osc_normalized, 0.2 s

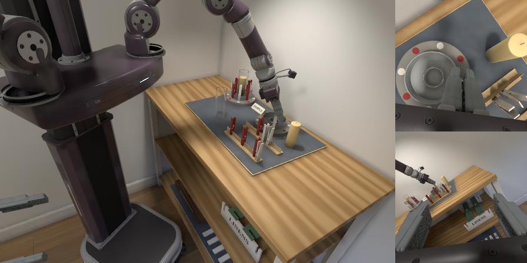R 258 -346 1019, 60 79 -7, 72 -58 -38, 94. L 484 474 936, 46 11 -88, 24 -97 0, 7. Base. Camera 625 -408 1408, -42 70 -57, 85 52 2

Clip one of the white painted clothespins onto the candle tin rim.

[0.000, 0.000, 0.000, 0.000, 0.000, 0.000, -1.00, 0.001, -0.003, 0.003, 0.005, -0.005, 0.001, 0.42, 0.000, 0.000, 0.000]
